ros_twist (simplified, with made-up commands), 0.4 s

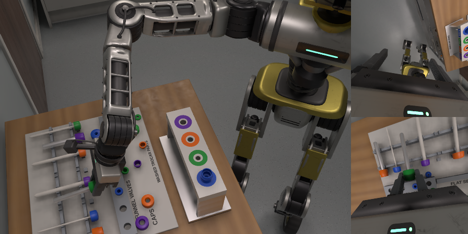R 528 -426 94, 26 -29 -92, -78 -62 -2, 29. L 307 149 382, 0 0 -100, 0 -100 0, 110. Base. Camera 848 -81 910, -57 -23 -79, -37 93 0

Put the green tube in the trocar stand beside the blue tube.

right_twist: {linear: {x: -0.059, y: 0.095, z: 0.111}, angular: {x: 0.57, y: 0.38, z: -0.08}}
right_gripper: {position: 0.000}
left_twist: {linear: {x: 0.000, y: 0.000, z: 0.000}, angular: {x: 0.00, y: 0.00, z: 0.00}}
left_gripper: {position: 0.110}
cmd_vel: {linear: {x: 0.000, y: 0.000}, angular: {z: 0.000}}
